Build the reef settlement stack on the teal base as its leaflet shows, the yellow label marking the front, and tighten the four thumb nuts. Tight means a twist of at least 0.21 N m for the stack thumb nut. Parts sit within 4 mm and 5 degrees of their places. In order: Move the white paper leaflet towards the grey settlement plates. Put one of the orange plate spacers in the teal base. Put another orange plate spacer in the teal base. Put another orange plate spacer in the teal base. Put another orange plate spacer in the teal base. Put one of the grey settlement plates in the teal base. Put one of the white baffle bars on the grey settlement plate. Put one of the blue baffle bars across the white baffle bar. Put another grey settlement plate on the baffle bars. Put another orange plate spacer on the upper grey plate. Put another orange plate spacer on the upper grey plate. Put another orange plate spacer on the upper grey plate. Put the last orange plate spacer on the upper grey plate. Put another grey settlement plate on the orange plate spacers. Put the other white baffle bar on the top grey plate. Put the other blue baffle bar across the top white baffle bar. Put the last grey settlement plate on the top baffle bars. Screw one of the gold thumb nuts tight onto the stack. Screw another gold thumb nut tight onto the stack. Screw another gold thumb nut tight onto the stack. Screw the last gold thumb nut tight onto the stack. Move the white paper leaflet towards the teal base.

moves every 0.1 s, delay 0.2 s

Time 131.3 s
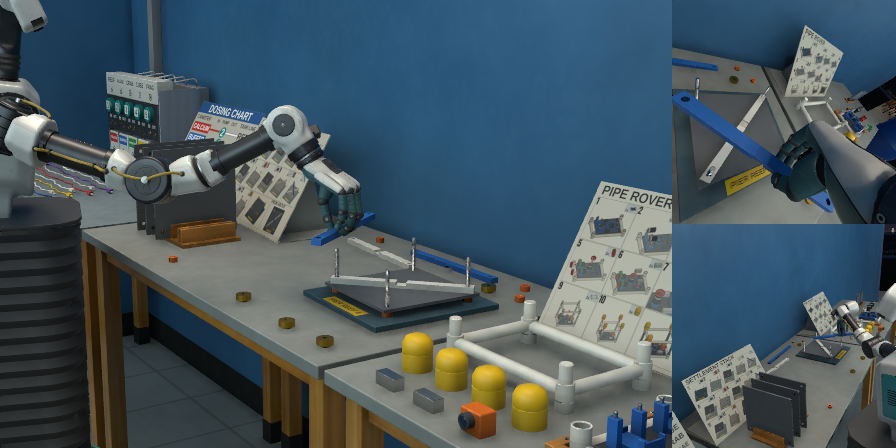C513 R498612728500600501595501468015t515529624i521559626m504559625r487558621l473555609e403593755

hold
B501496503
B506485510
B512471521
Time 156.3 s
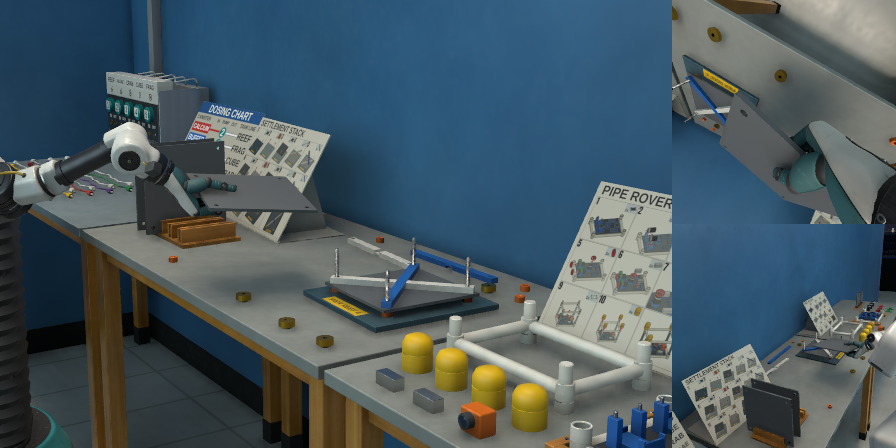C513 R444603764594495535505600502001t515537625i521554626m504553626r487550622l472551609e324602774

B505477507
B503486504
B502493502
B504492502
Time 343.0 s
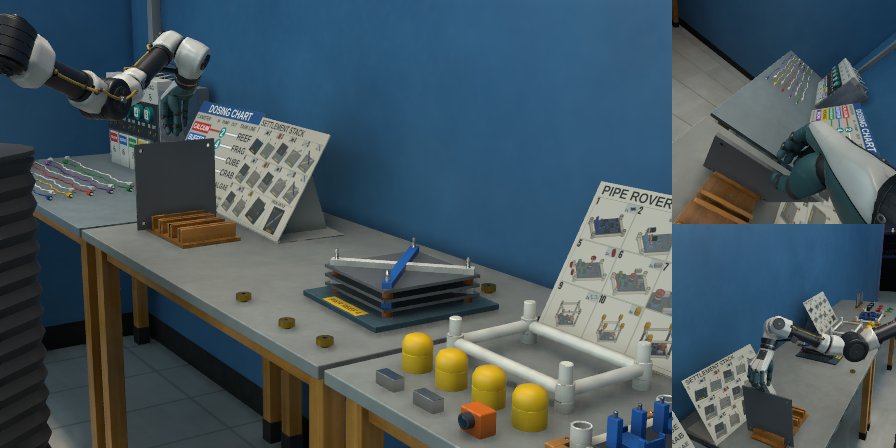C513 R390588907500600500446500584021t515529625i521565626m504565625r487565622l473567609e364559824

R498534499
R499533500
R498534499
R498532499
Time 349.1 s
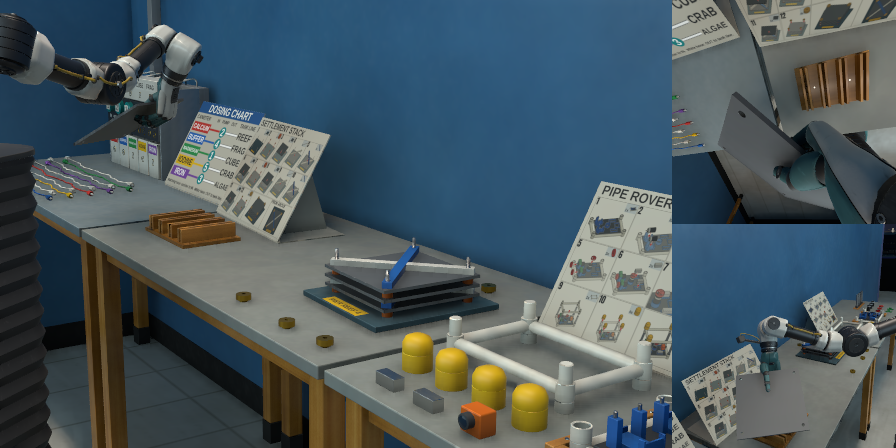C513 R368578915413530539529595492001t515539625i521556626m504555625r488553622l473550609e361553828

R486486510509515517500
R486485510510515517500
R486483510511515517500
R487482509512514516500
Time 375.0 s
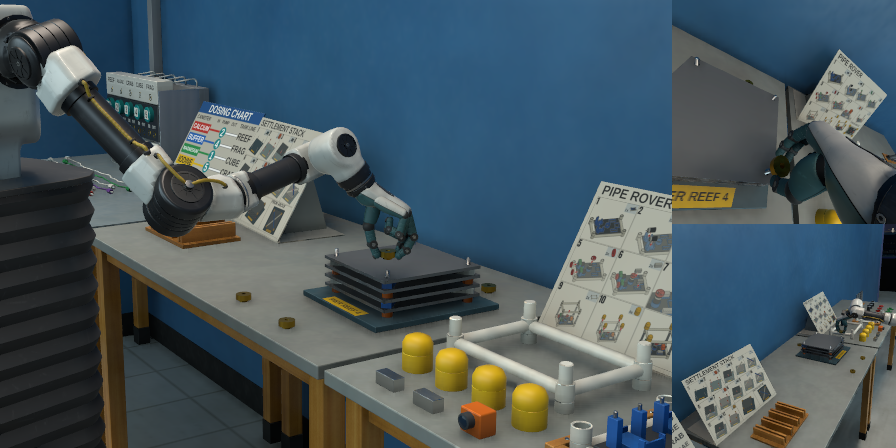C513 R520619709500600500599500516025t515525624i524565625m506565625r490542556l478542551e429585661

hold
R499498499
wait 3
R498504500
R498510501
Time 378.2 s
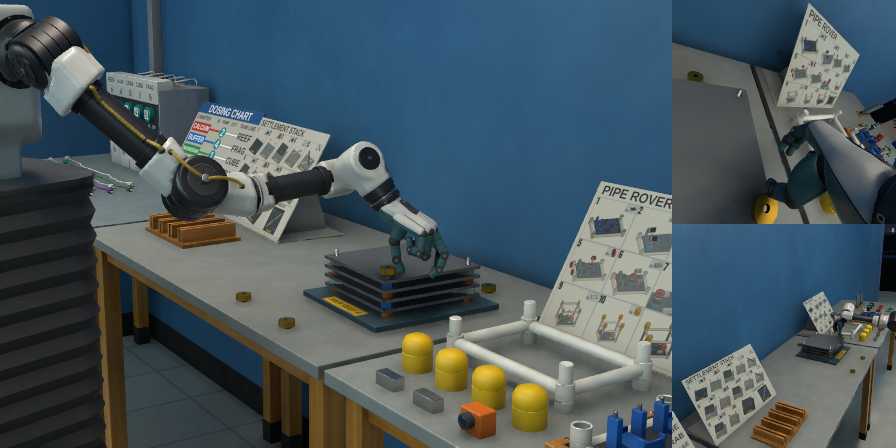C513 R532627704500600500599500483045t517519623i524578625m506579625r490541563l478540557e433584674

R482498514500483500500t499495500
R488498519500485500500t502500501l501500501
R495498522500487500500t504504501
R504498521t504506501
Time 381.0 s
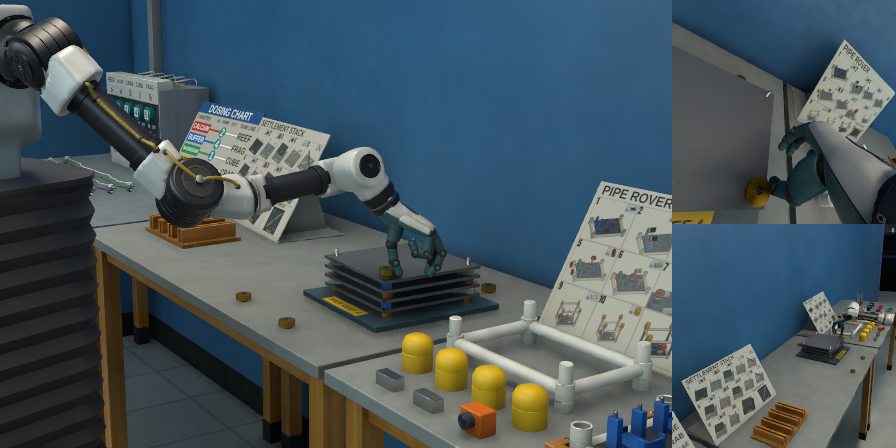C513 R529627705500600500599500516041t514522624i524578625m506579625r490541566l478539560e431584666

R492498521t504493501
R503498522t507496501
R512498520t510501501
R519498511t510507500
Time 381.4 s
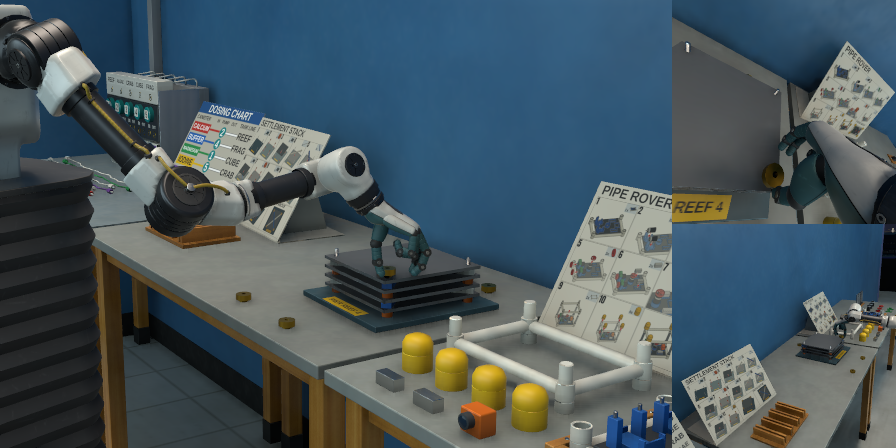C513 R524627709500600500599500516051t507512624i524578625m506579625r490541566l478539560e429586667

R522498502t506513500
R518498490t501515499
R512498482t497512499
R501498477t494507499
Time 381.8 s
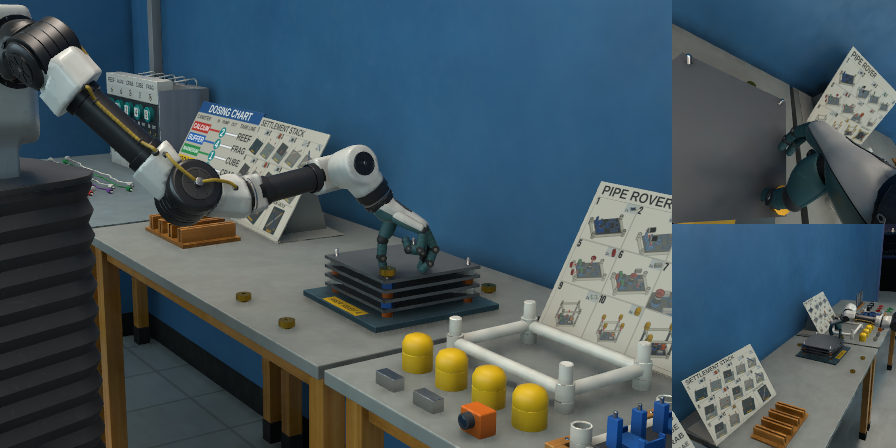C513 R531628715499600500599501516053t522511624i524578625m506579625r490541566l478539560e434583678

R491497479t493502500
R482498487t494498501
R479498496t496495501
R480498507t499494501
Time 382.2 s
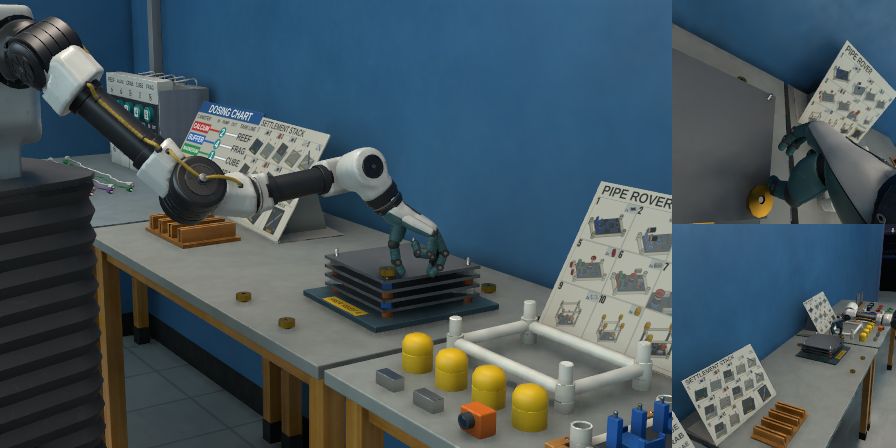C513 R531628706500600500599500516041t516523623i524578625m506579625r490541566l478539560e432584668

R484498513t502492501
R490498513t505493501
Rt508496501
Rt508499500
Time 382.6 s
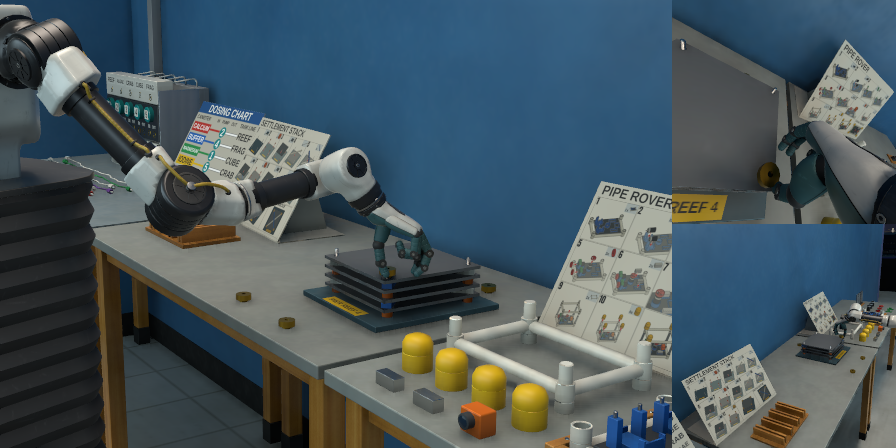C513 R524628708500600500599500516048t508515624i524578625m506579625r490541566l478539560e429586666

Rt506502500
hold
R501498505t503505500
R504498513
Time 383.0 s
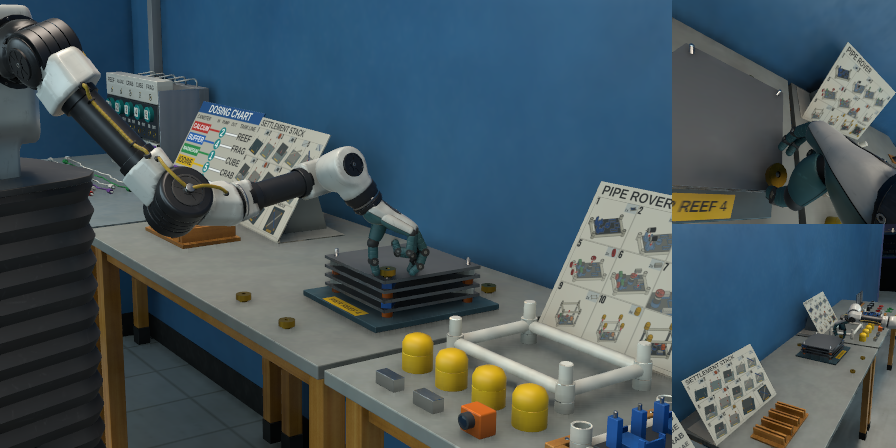C513 R524628709500600500599500516053t516511625i524578625m506579625r490541566l478539560e429586666

R509498517t502507500
R516498515t502509500
R520498505t500511499
R520498494t498511499
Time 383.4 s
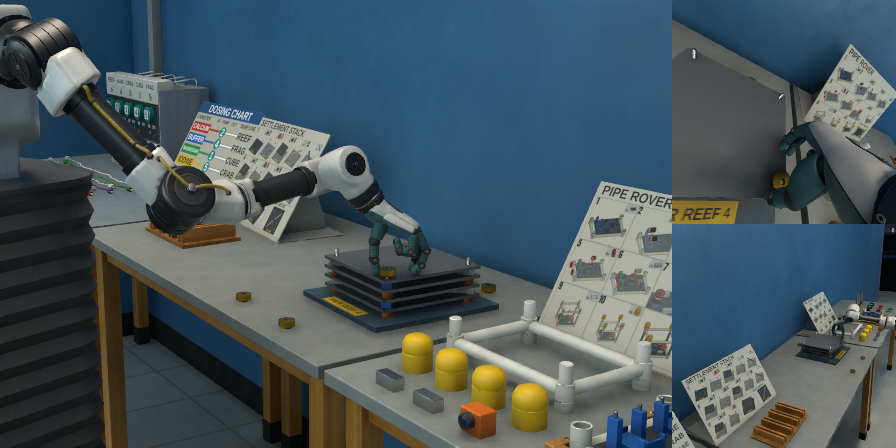C513 R526628714499600500599500516055t518509625i524578625m506579625r490541566l478539560e431586675

R514498485t497505499
R505498480t496501500
R495497480t497497500
R486497484t498496501
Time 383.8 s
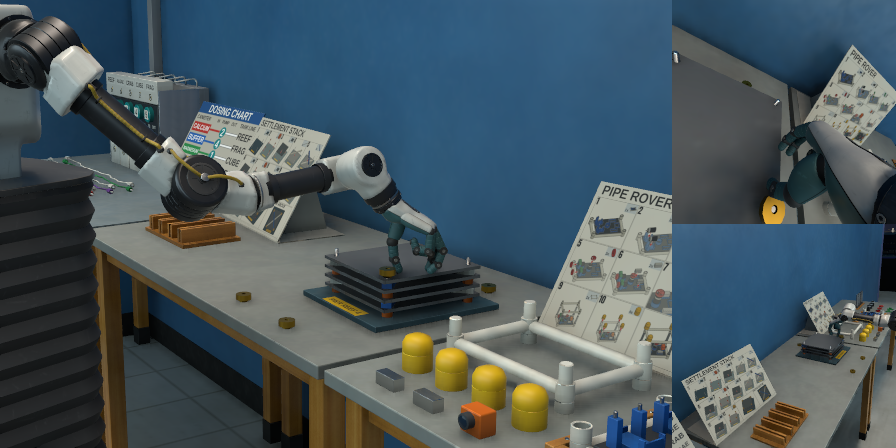C513 R533628712499600500599501516044t518520624i524578625m506579625r490541566l478539560e434582677

R480498492t499495501
R478499502t500494501
R481499511
R488499519t504494500
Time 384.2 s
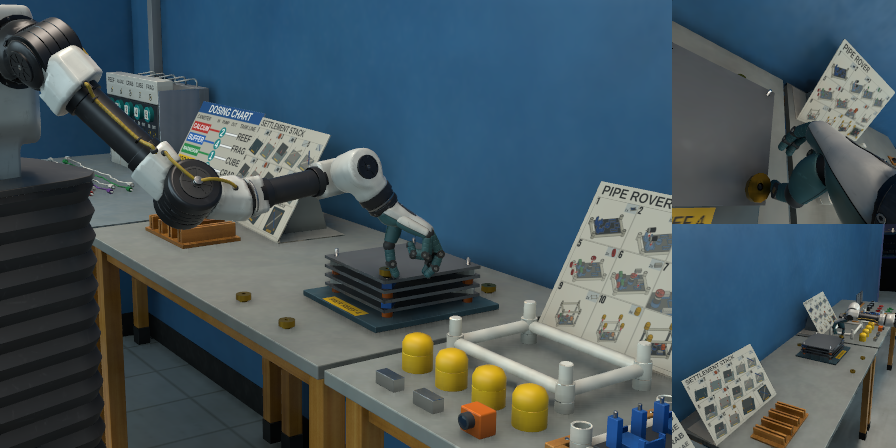C513 R528628706500600500599500516045t513519624i524578625m506579625r490541566l478539560e431585666

R497498522t507497500
R507498522t508501500
R516498516t508506500
R521498506t505510500
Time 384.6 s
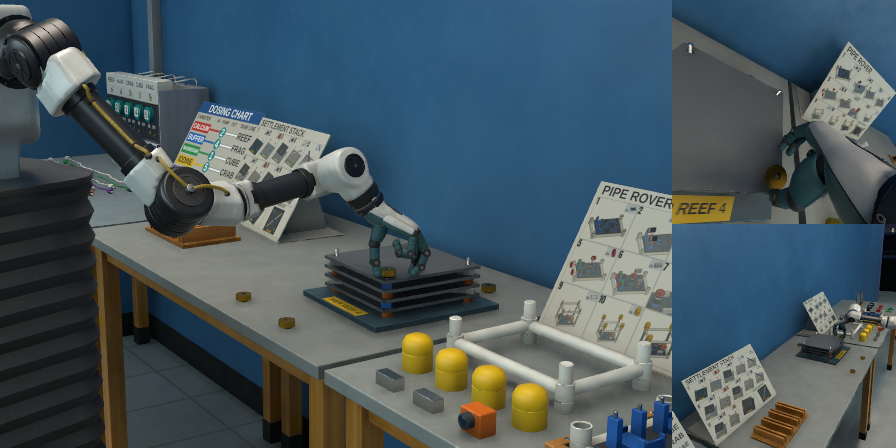C513 R524628710500600500599500516055t511508624i524578625m506579625r490541566l478539560e429587669

R520498495t501511500
R515498485t498510500
R506497479t495506500
R495497478t494502500
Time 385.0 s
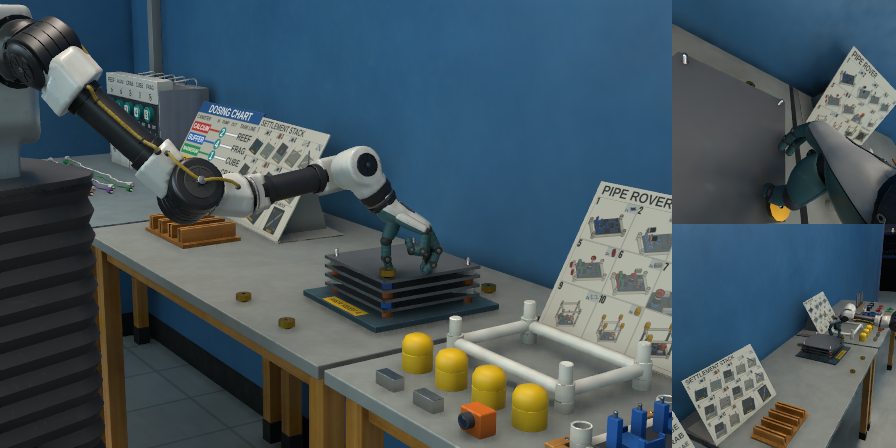C513 R532628714500600500599500516048t522515624i524578625m506579625r490541566l478539560e434583677

R486498484t495499500
R479498492t496497500
R478498502t498495500
R481499511t500492501
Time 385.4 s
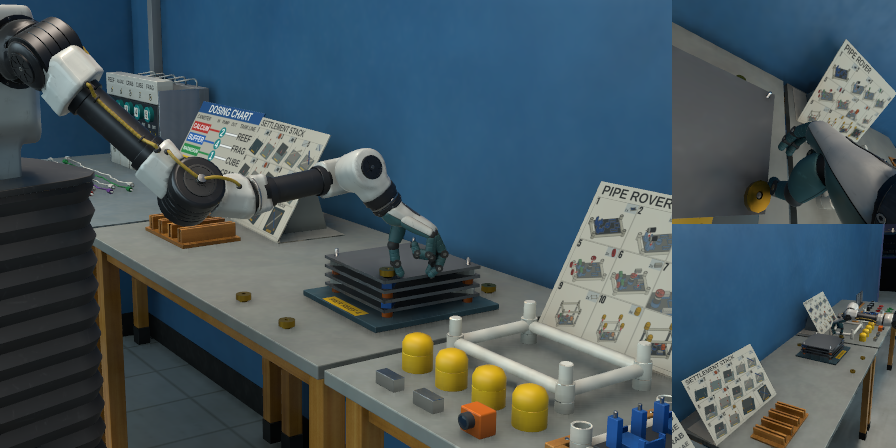C513 R531628706500600500599500516042t516521624i524578625m506579625r490541566l478539560e433583670

R489498519t503493501
R497498523t506495501
R507498522t509499501
R516498516t509505500
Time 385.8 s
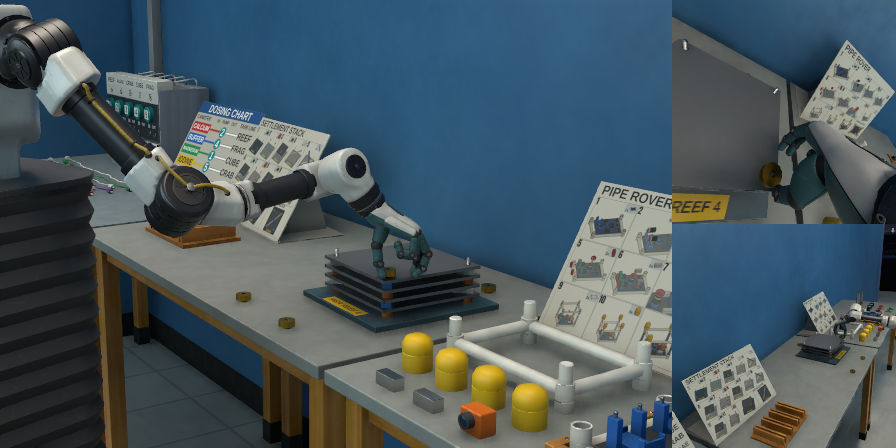C513 R524628709500600500599500516052t508511624i524578625m506579625r490541566l478539560e429587669

R521498506t507510500
R521498495t502512500
R516498486t498512500
R507497479t495509499
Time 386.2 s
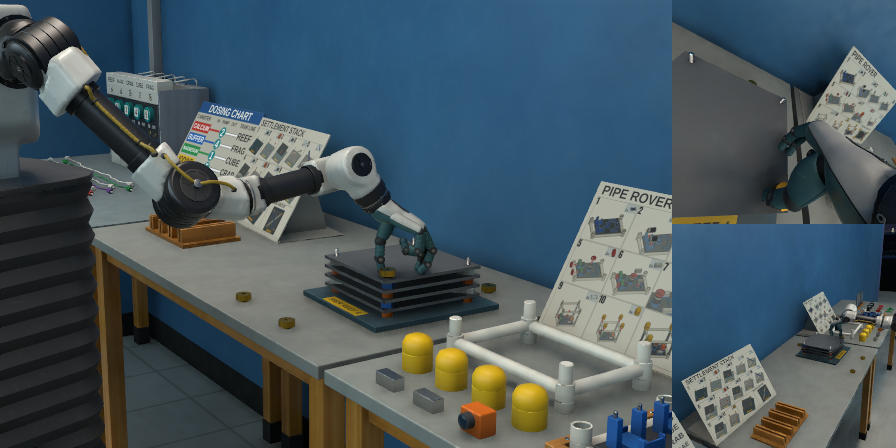C513 R529628715499600500599501516056t520507624i524578625m506579625r490541566l478539560e432585676

R496497478t493504499
R486497482t494500500
R481498492t495497500
R479498502t497495501
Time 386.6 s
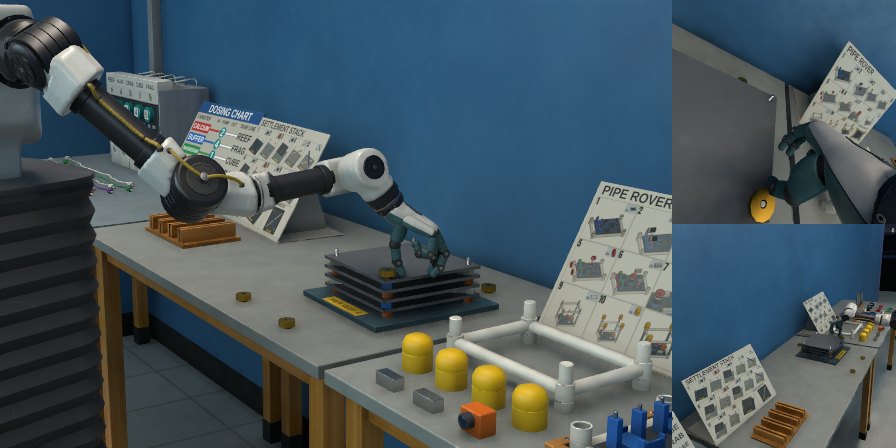C513 R533628708500600500599500516042t518522624i524578625m506579625r490541566l478539560e434583673

R482498511t499493501
R488498519t502492501
R497499523t506493501
R507498523t509498500
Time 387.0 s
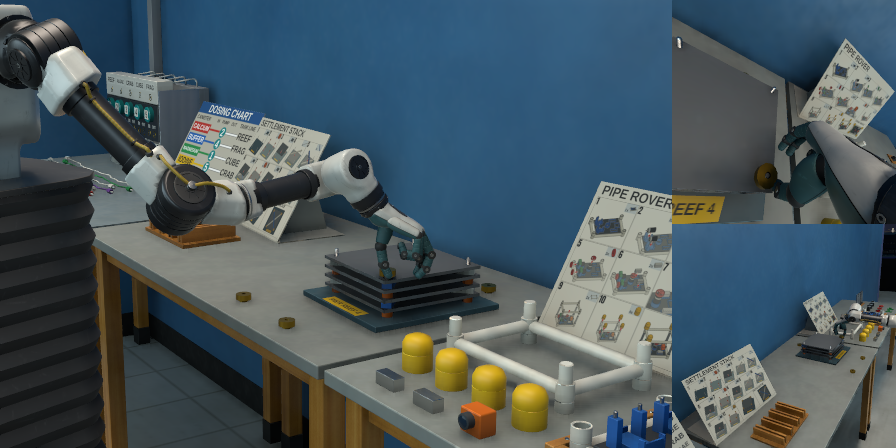C513 R526628707500600500599500516044t509520624i524578625m506579625r490541566l478539560e430585665

R516497516t511504500
R522497507t509510500
R522498496t504514500
R517498485t499513500
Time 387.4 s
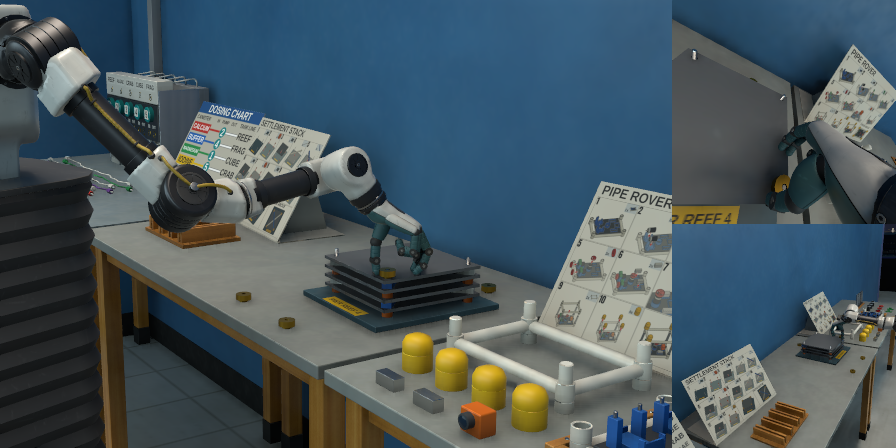C513 R528628715499600500599500517059t518505624i524578625m506579625r490541566l478539560e432585677

R506497478t496507500
R495497477t495503500
R486497483t496498500
R479498492t497496500
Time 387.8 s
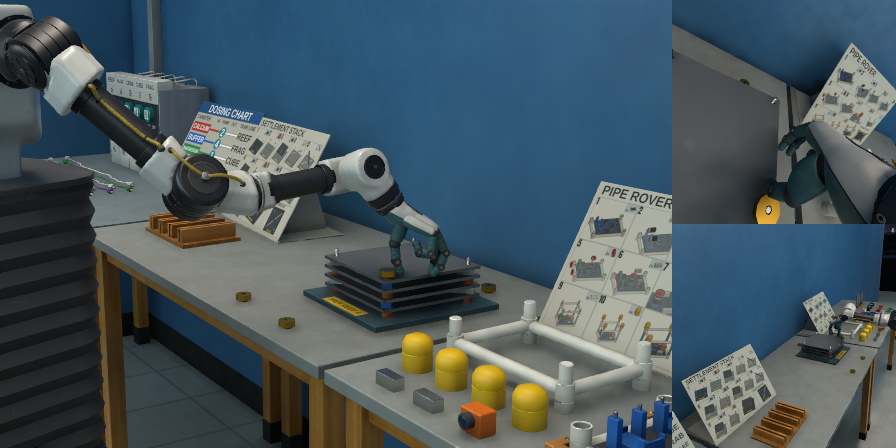C513 R534628710500600500599500516044t520520624i524578625m506579625r490541566l478539560e434582676

R478498503t498494501
R480499511t499493501
R485499514t502490501
R491498511t507491501
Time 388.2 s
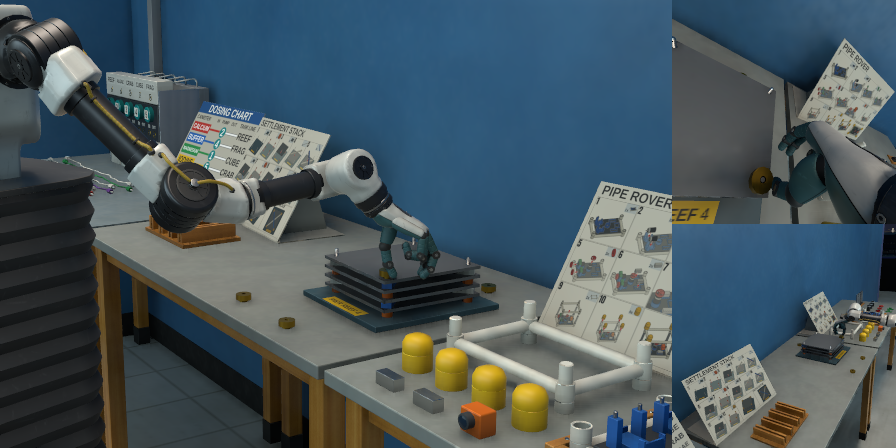C513 R527628706500600500599500516042t511522624i524578625m506579625r490541566l478539560e430585665

Rt508496501
Rt506499500
Rt503501500
Rt502503500
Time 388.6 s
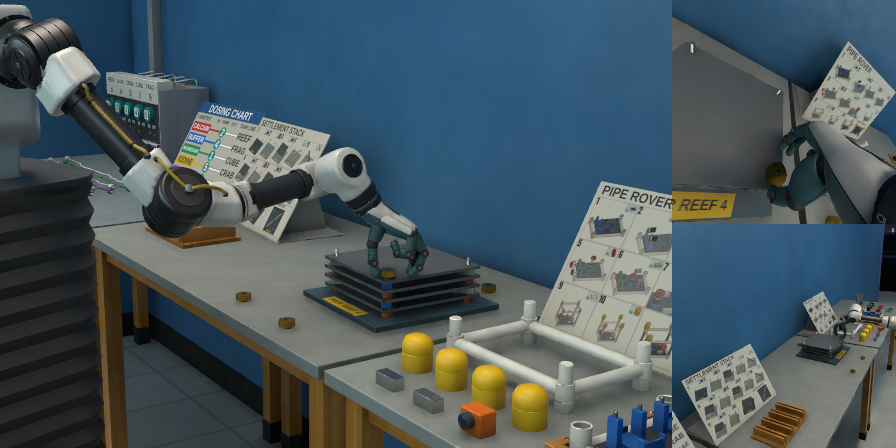C513 R523628709500600500599500517052t515511625i524578625m506579625r490541566l478539560e429587666

Rt501504500
R496498500t499501500i500495500m500495500
R489499499t498500500
R487499499t498500500i500495500m500495500
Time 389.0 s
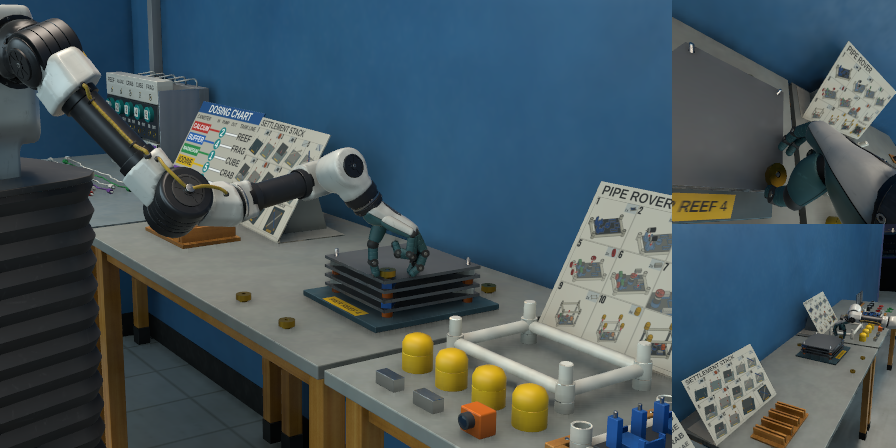C513 R524628709500600500599500516052t517511625i524578625m506578625r490541566l478539560e429587666

R491499499i500495500m500495500
Ri500495500m500495500
Ri500495500m500495500
Ri500495500m500495500
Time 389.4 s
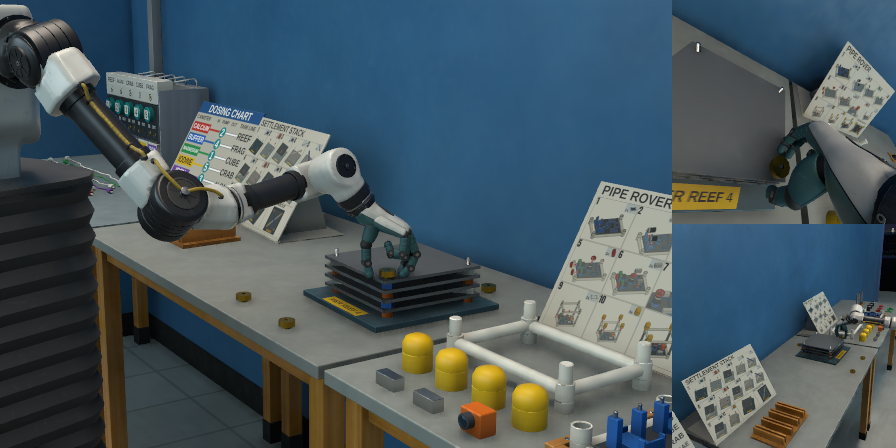C513 R520628709500600500599500516046t515511625i524572625m506572625r490541566l478539560e427587663

Ri500495500m500495500
Ri500495500m500495500
Ri499500500m500495500
Rt500507499i499498499m500498499
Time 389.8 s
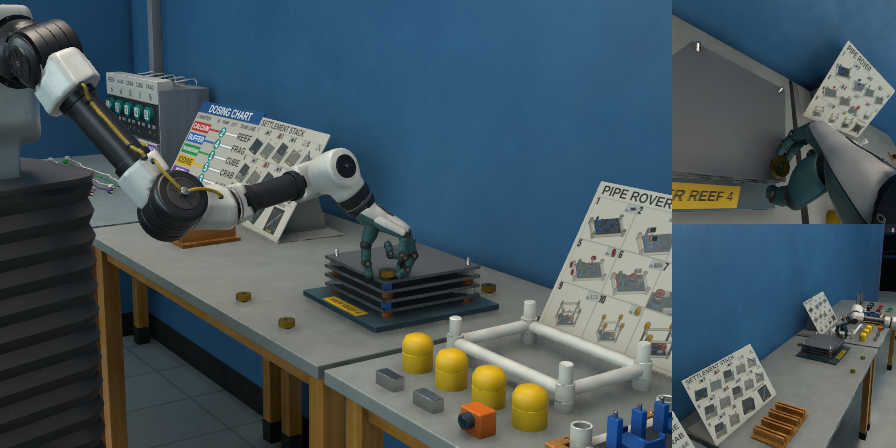C513 R520628709500600500599500516040t515511625i524567625m506566625r490541566l478539560e427587663

Rt501518498i499493498m500494497r500500498l501501498
R498498500500503500500t502530494i498486496m500488494r500500497l501500497
R498498500500509500500t503532490i498483494m499484492l501500497
R498498500500515500500t502526491r500500497l501500497
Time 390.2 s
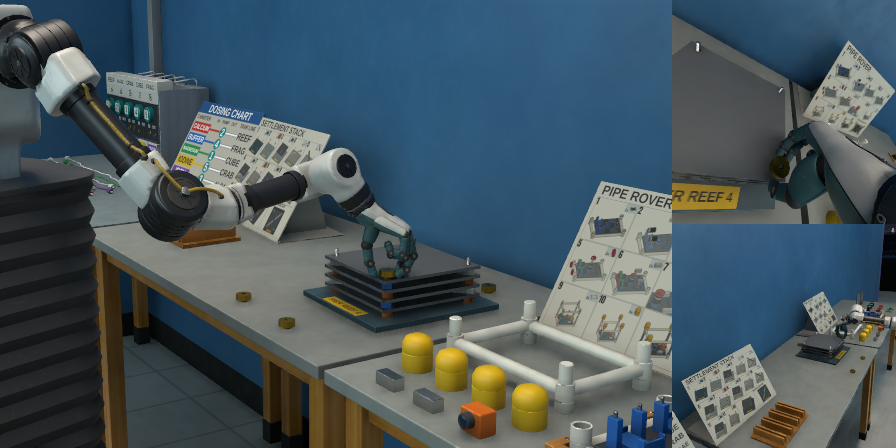C513 R521628709500600500599500516027t516522624i524564625m506564625r490541565l479539559e427587663

R498498500500520500500t503529490i497480493m499481492r500500497
R498497500500523500500t504529490l500500498
R498497499499525500500i496481494r500500497l500500498
R498498500499525500500t507530490l500500498
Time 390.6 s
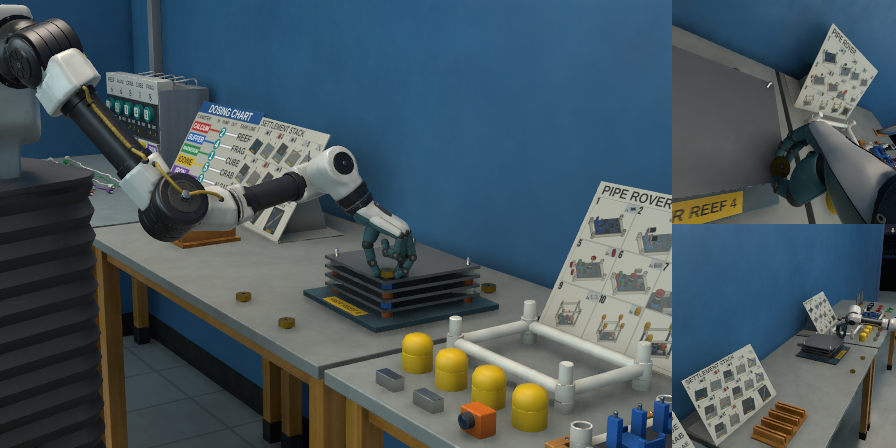C513 R521628709500600501599500490022t513525623i525562625m506563625r490540561l479539555e426589670

R498498500500525500500
R497498500500525500500t508531489r500501498l500501498
R497498500500525500500
R498498500499520500500
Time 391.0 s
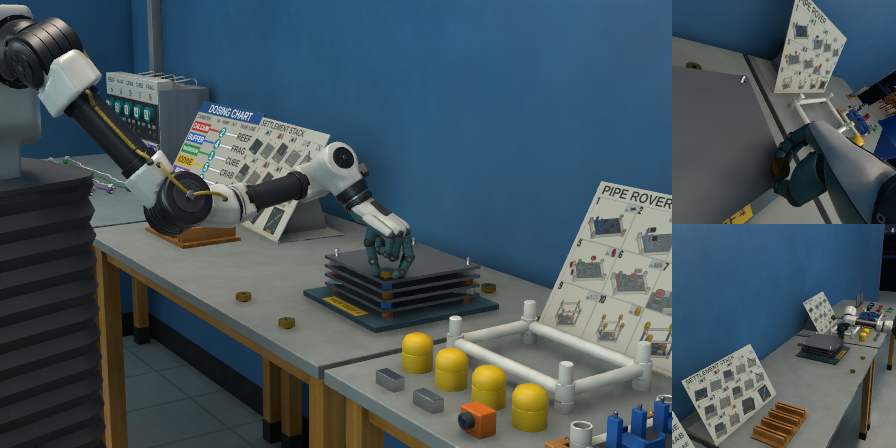C513 R521628709500600500590500456023t513524624i524562626m506562625r490540558l479539553e427589681

R498498500499511500500t509531489r500501499l500501499
hold
hold
R498498500501506500500t510531489r499501499l500501500
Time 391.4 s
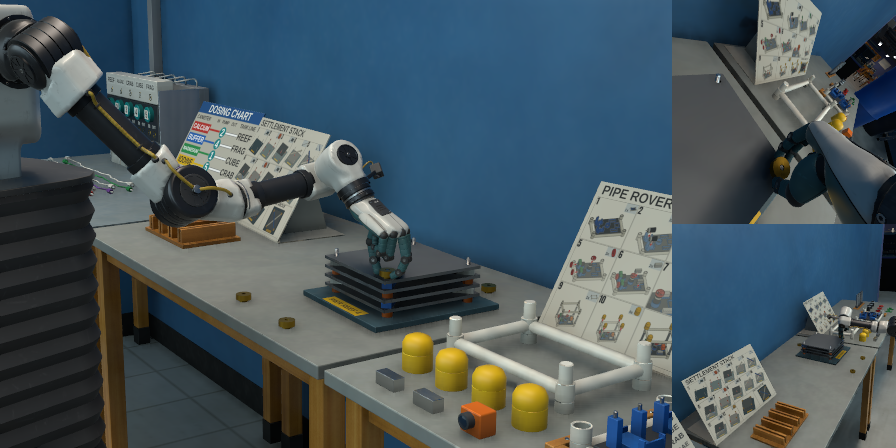C513 R521628709500600499581500441023t512524624i524562626m506562625r490542557l478541551e428588687

R498498500501511500500
R498498500500516500500
R498498501500518500500
R498498501500514500500
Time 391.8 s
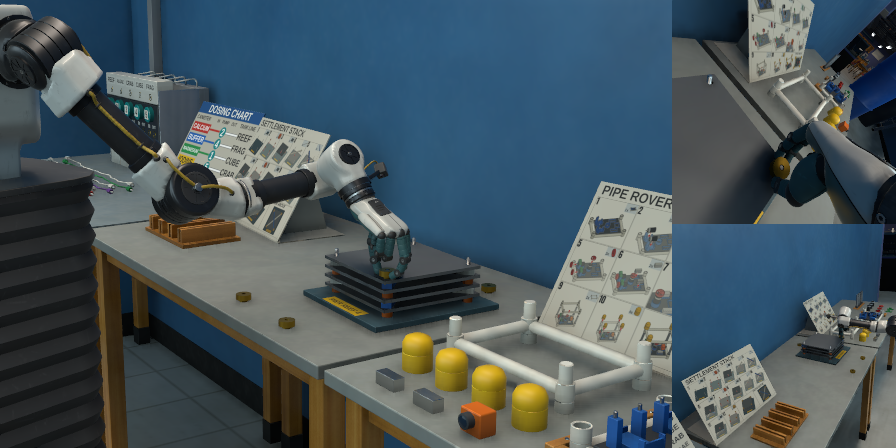C513 R521628709500600500575500434023t513524624i524561625m506562625r490542556l478542551e429587688

Rt511531488
hold
hold
R498498501500503500500
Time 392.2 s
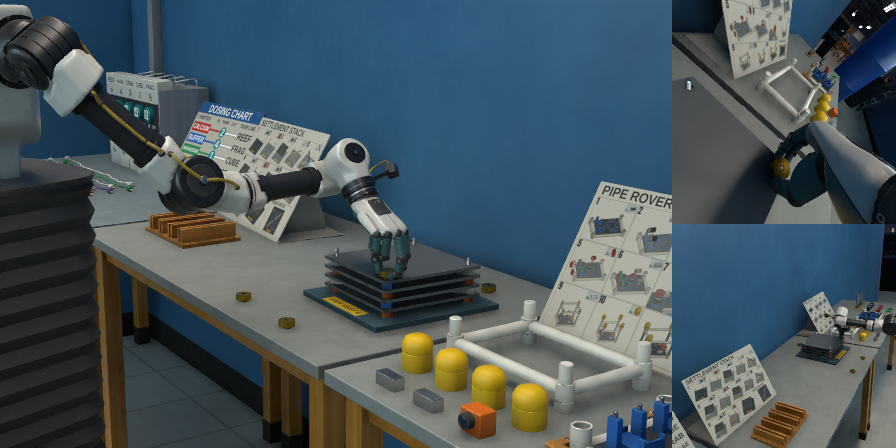C513 R521628709500600500564500423023t512524623i524561625m507562625r490543556l478542551e430584694

R498498501500507500500t513532488
R498498501500510500500
R498498501500511500500
R498498501500508500500
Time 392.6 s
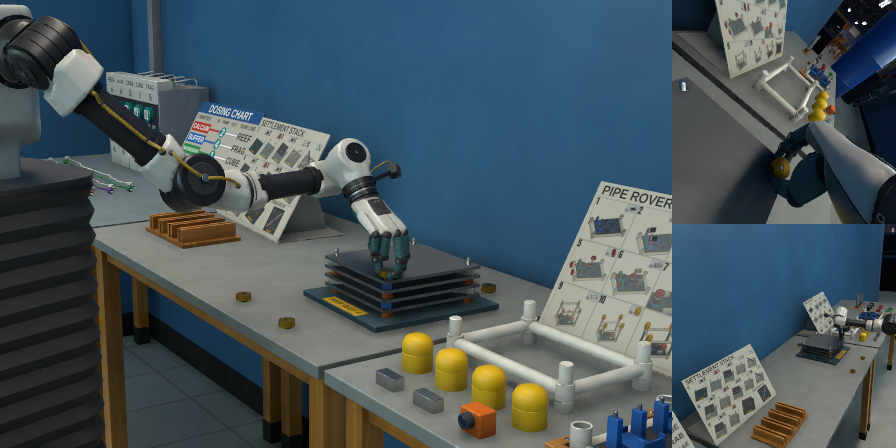C513 R521628709500600500558500419023t513524623i524561625m507562625r490543556l478542551e431583696

hold
hold
R498498501501504500500t514532488i496481492
R498498501501507500500
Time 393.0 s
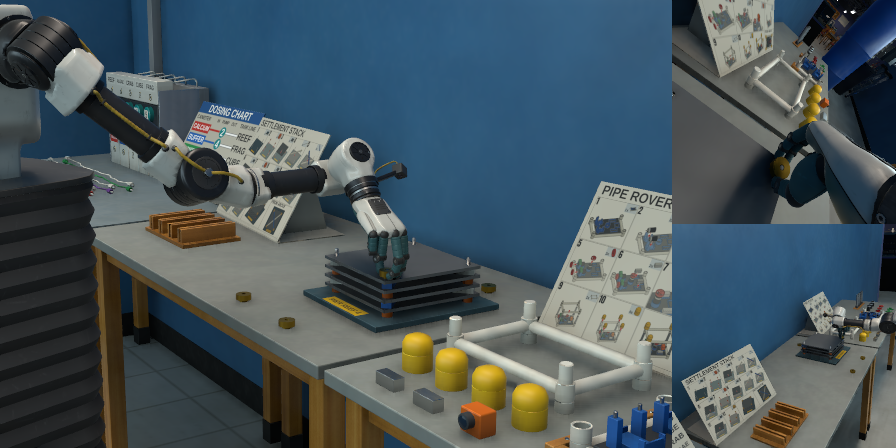C513 R521628709500600499553499415023t513524623i524561626m507562625r490543556l478542551e432581698

R498498501500510500500
R498498501500511500500
R498498501500509500500
hold
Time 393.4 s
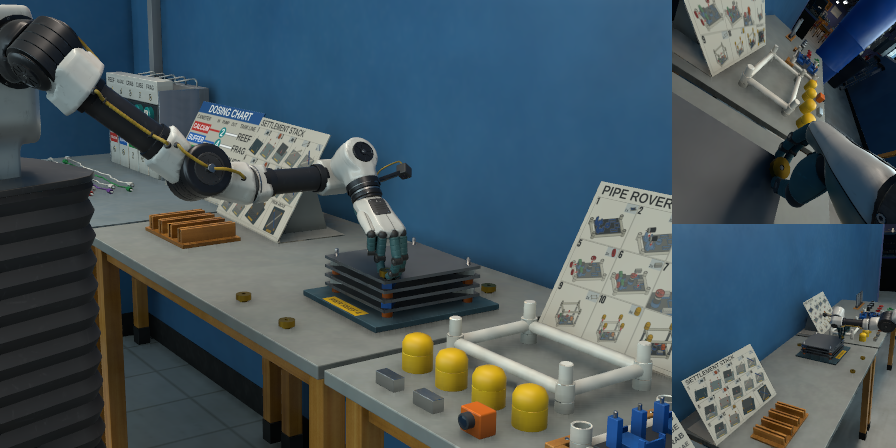C513 R521628708500600499544499410023t513524624i524562626m507562625r490543556l478542551e434578701

hold
Rt515532488m498481491
hold
R499498501501502500500
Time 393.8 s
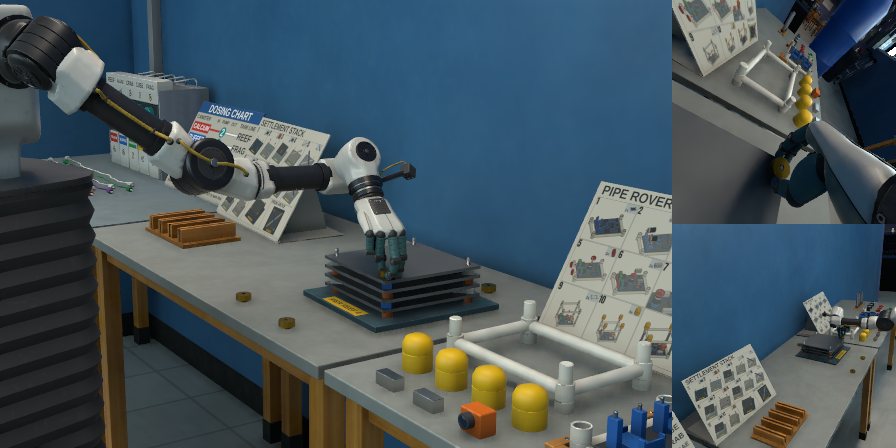C513 R520628708500600499541499409023t513524624i523562626m506562625r490543556l478542551e434577702

R498498501501505500500m501483492
R498498501501509500500
R499498502500512500500
R500498502500510500500
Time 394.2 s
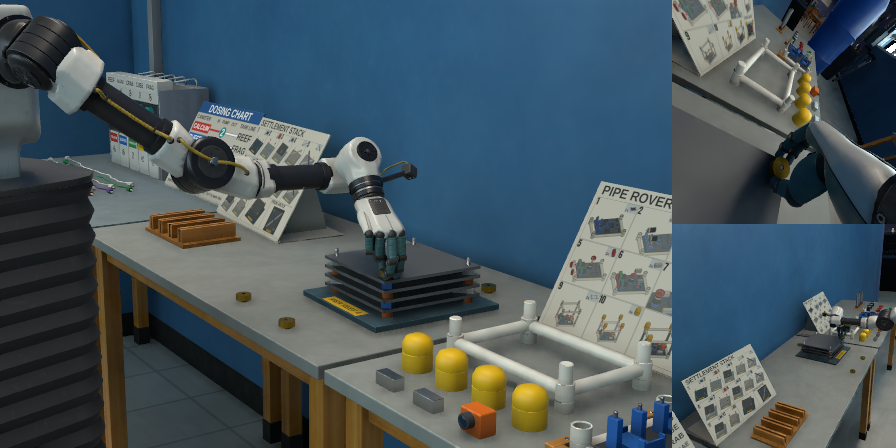C513 R520628708500600500536500407023t515524624i523562626m505560625r490543556l478542551e435576703

hold
hold
Rt505531488
hold
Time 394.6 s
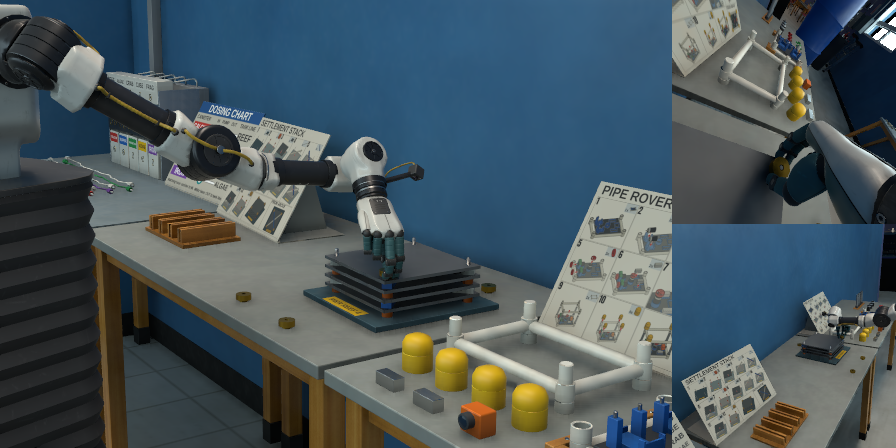C513 R520628708500600499528499404022t523524624i523561625m505561625r490543556l478542551e437572706

R499497502t502531489
R499494502
R499491502t501523493i498486495m500487494
R499488502t501508498i499495498m500495498
R499483502t501499500i500501500m500501500
R497473501t501497500i500503500m500503500
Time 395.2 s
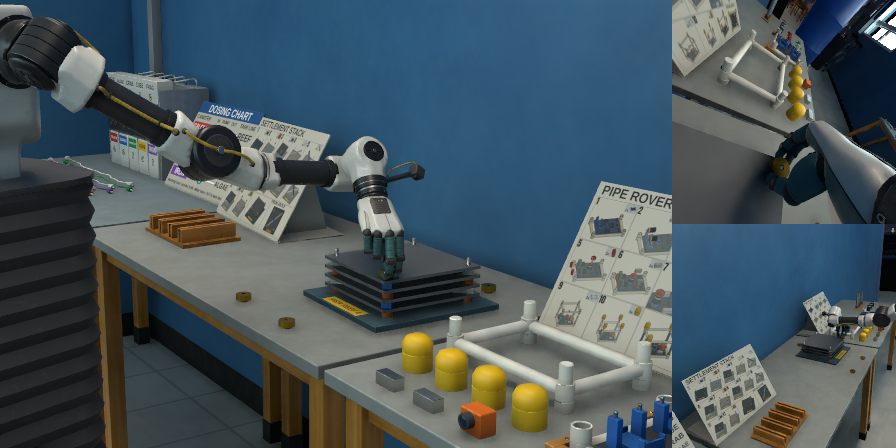C513 R520628708499600499528499404022t522524624i523562625m505561625r490543556l478542551e437572706

R492468500500498499500t500495500i500504500m500503499
R481481497499493500500t497488500i500515500m500516499r500500503l501498502
R472496496498488500500t495492501m501514500r500499504l500499502
R466506495497486501500t494496501r500498507l501498505
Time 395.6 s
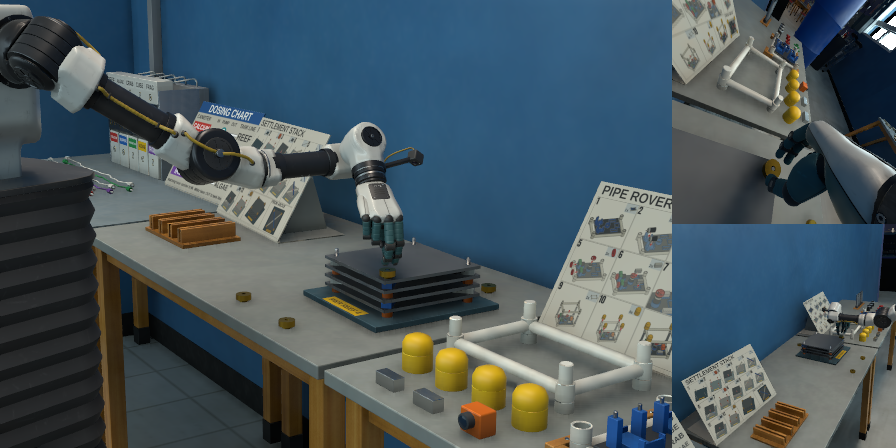C513 R519620709500600499528499404028t522522624i523565626m505564626r490543556l478542551e436574704

R460513496498483501500r500499504
R456520496500479500500m501501500r500501503
R452524495501477500500t499501500r500500502l500500502
R451525494501477501500r500500502
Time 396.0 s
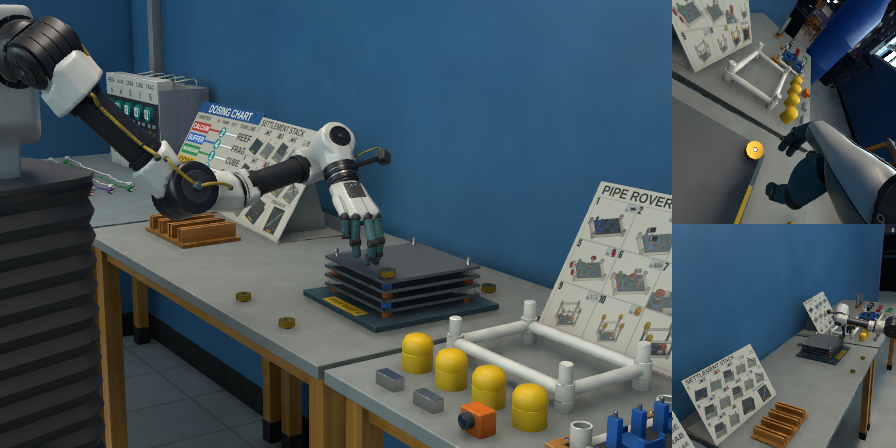C513 R504623707500600496549497413048t516514625i523578625m506578626r490541563l479539556e421593688

R452524494501478501500l500500502
R452524494502478501500t499500500r500500501
R457520494502480501500r500499501l501500502
R463516494501483501500
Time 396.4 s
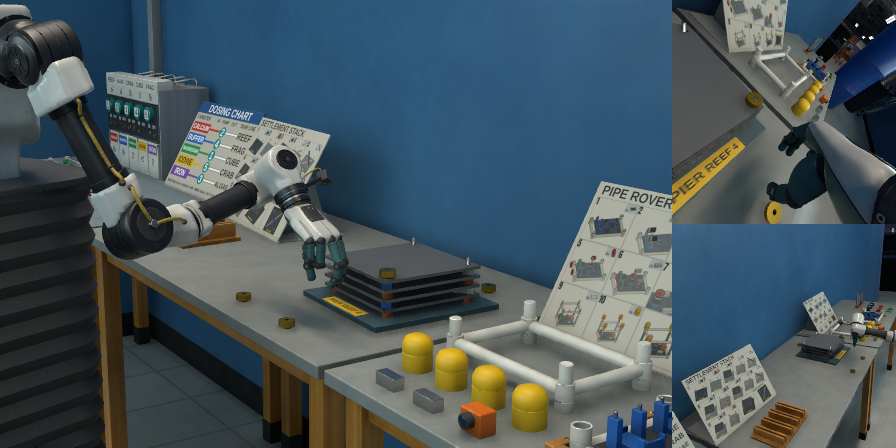C513 R485633705501600498574498433048t516515625i523578625m506578625r490541565l478539558e402603670

R478508496501490501500r500499501
R491503499
R499500501500500500500
hold
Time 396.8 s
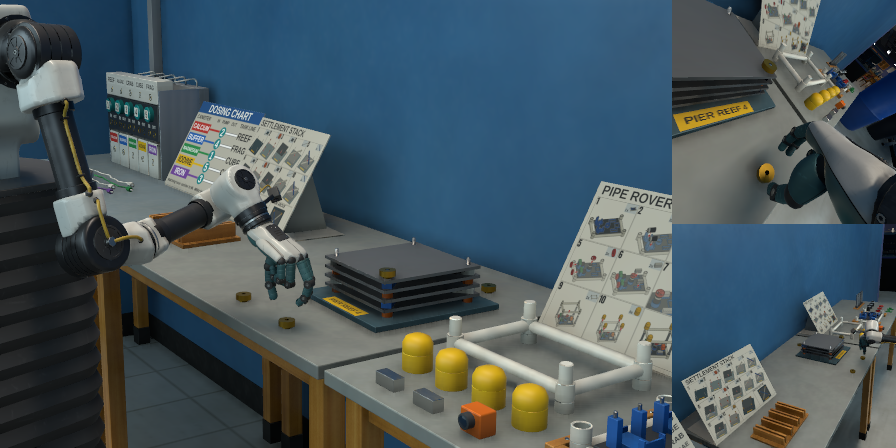C513 R473639702500600500586500449048t515515625i523578625m506578625r490540566l479539560e393605661

R500498501
hold
hold
R500499501
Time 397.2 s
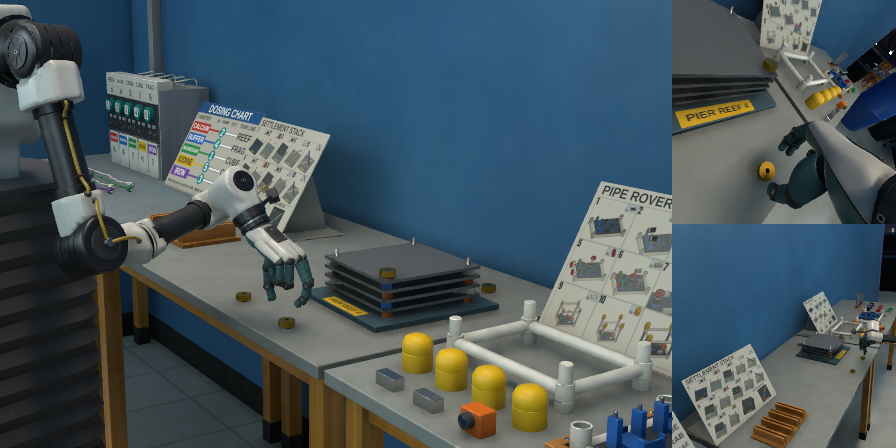C513 R473639703500600500586500449048t515515625i523578625m506578625r490540566l479539560e393605661

hold
hold
hold
R499511501
R499523500
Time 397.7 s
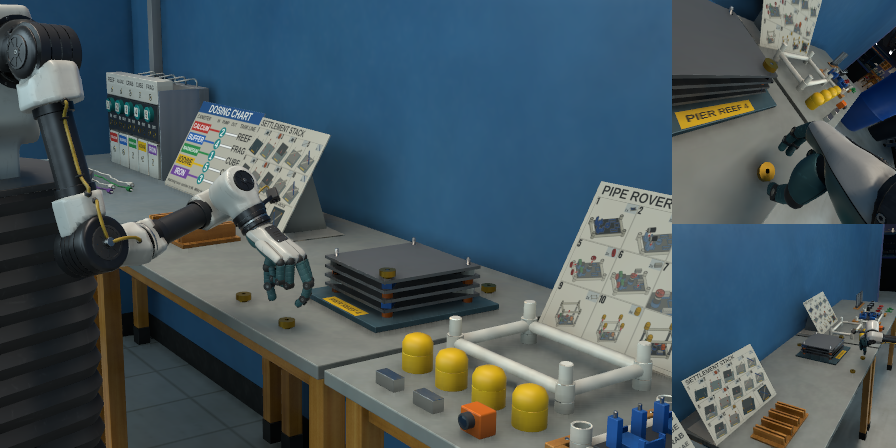C513 R473639703500600500586500449048t515515625i523578625m506578625r490540566l479539560e393605661

R499529500
R499525501
R499516501
hold
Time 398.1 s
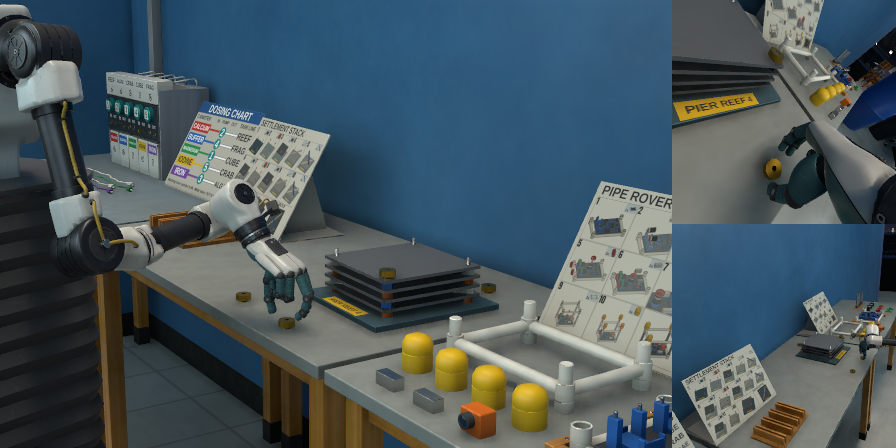C513 R473648702500600500586500449048t515515625i523578625m506578625r490540566l479539560e390606663

hold
hold
Rt500506500i500495500m500495500
hold
Ri500495500m500495500
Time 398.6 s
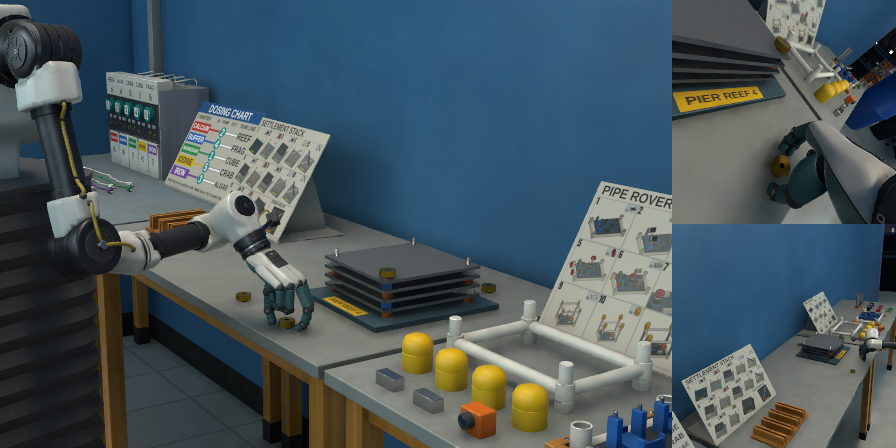C513 R473651703500600500586500449048t515515625i523578625m506578625r490540566l479539560e390606663

Rt500505500i500495500m500495500
Rt500505500i500495500m500495500
Rt500506500i500495500m500495500
Rt500507499i500495500m500495500
